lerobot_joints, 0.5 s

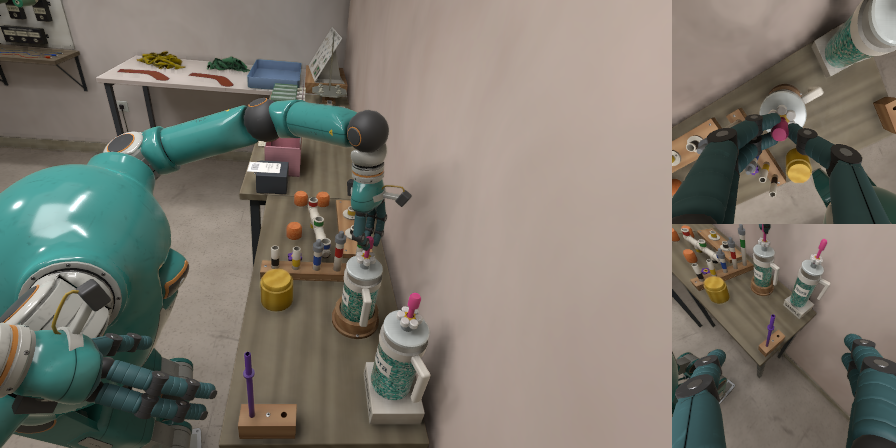R joints -28 59 122 142 -46 92 -97, 201 -361 305, 70 26 -67, 53 -81 25, 126, tips 0 -75 146, 12 74 147, -12 74 147. L joints 135 24 -75 57 -78 95 -71, 556 -89 247, 12 -7 -99, -70 -71 -3, 6, tips 0 10 144, 12 -12 146, -12 -13 146. Torso joints 401. Base. Camera 293 -660 718, 26 78 -57, 96 -25 9
{"right_j1.pos": -28.3, "right_j2.pos": 59.0, "right_j3.pos": 121.6, "right_j4.pos": 142.2, "right_j5.pos": -46.4, "right_j6.pos": 91.8, "right_j7.pos": -96.7, "right_grip.pos": 100, "right_thumb_x.pos": 0.0, "right_thumb_y.pos": -74.9, "right_thumb_z.pos": 145.6, "right_index_x.pos": 11.5, "right_index_y.pos": 73.6, "right_index_z.pos": 146.7, "right_middle_x.pos": -11.5, "right_middle_y.pos": 73.6, "right_middle_z.pos": 146.7, "left_j1.pos": 134.8, "left_j2.pos": 24.4, "left_j3.pos": -74.6, "left_j4.pos": 56.8, "left_j5.pos": -77.7, "left_j6.pos": 95.4, "left_j7.pos": -71.0, "left_grip.pos": 5, "left_thumb_x.pos": 0.0, "left_thumb_y.pos": 10.5, "left_thumb_z.pos": 144.4, "left_index_x.pos": 11.5, "left_index_y.pos": -11.8, "left_index_z.pos": 146.1, "left_middle_x.pos": -11.5, "left_middle_y.pos": -12.8, "left_middle_z.pos": 145.6, "t1.pos": 401.1, "forward.pos": 0.0, "left.pos": 0.0, "turn_left.pos": 0.0}

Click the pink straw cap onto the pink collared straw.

{"right_j1.pos": -28.4, "right_j2.pos": 59.2, "right_j3.pos": 121.4, "right_j4.pos": 142.0, "right_j5.pos": -46.7, "right_j6.pos": 91.7, "right_j7.pos": -96.7, "right_grip.pos": 100, "right_thumb_x.pos": 0.0, "right_thumb_y.pos": -74.9, "right_thumb_z.pos": 145.6, "right_index_x.pos": 11.5, "right_index_y.pos": 73.6, "right_index_z.pos": 146.8, "right_middle_x.pos": -11.5, "right_middle_y.pos": 73.6, "right_middle_z.pos": 146.8, "left_j1.pos": 133.7, "left_j2.pos": 24.1, "left_j3.pos": -75.1, "left_j4.pos": 57.2, "left_j5.pos": -78.0, "left_j6.pos": 94.6, "left_j7.pos": -71.0, "left_grip.pos": 0, "left_thumb_x.pos": 0.0, "left_thumb_y.pos": -17.6, "left_thumb_z.pos": 127.3, "left_index_x.pos": 11.5, "left_index_y.pos": 12.5, "left_index_z.pos": 133.8, "left_middle_x.pos": -11.5, "left_middle_y.pos": 9.9, "left_middle_z.pos": 134.7, "t1.pos": 400.5, "forward.pos": 0.0, "left.pos": 0.1, "turn_left.pos": 0.0}
